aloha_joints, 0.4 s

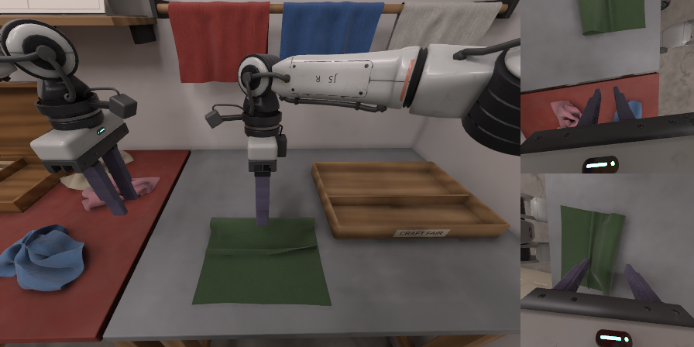R joints 111 5 -107 67 -58 89 -32, 479 -4 82, -14 0 -99, 99 1 -14, 85. L joints 134 48 -125 101 -63 85 -47, 449 269 123, 0 0 -100, -100 0 0, 31. Torso joints 209. Base. Camera 157 0 412, 80 0 -60, 0 -100 0
[2.333, 0.833, -2.182, 1.757, -1.096, 1.488, -0.821, 0.24, 1.933, 0.085, -1.869, 1.178, -1.019, 1.555, -0.567, 0.67, 0.209, 0.000, 0.000, 0.000]

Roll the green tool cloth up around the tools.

[2.333, 0.834, -2.182, 1.758, -1.096, 1.488, -0.821, 0.24, 1.928, 0.146, -1.915, 1.415, -1.139, 1.367, -0.423, 0.62, 0.209, 0.000, 0.000, 0.000]
